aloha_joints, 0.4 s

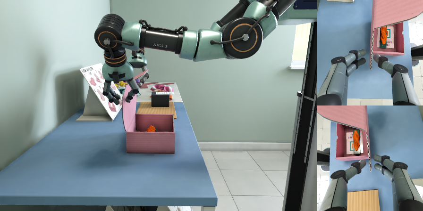R joints 39 5 58 37 -97 3, 618 -151 208, 1 55 -84, 100 -1 0, 17, tips 0 -18 145, 12 15 147, -12 17 146. L joints 38 5 61 38 -98 4, 614 158 210, 2 -54 -84, -100 -3 0, 16, tips 0 16 146, 12 -17 146, -12 -18 146. Torso joints 852. Base. Camera 460 899 373, 5 -97 -24, -100 -5 0
[0.667, 0.095, 1.058, 0.657, -1.708, 0.065, 0.13, 0.000, 0.016, 0.146, 0.012, -0.017, 0.146, -0.012, -0.018, 0.146, 0.687, 0.081, 1.020, 0.646, -1.700, 0.049, 0.14, 0.000, -0.018, 0.145, 0.012, 0.015, 0.147, -0.012, 0.017, 0.146, 0.852, 0.000, 0.000, 0.000]

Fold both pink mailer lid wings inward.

[0.667, 0.095, 1.057, 0.657, -1.708, 0.065, 0.02, 0.000, 0.008, 0.146, 0.012, -0.011, 0.146, -0.012, -0.011, 0.146, 0.688, 0.081, 1.020, 0.646, -1.700, 0.049, 0.03, 0.000, -0.012, 0.145, 0.012, 0.006, 0.146, -0.012, 0.011, 0.146, 0.852, 0.000, 0.000, 0.000]
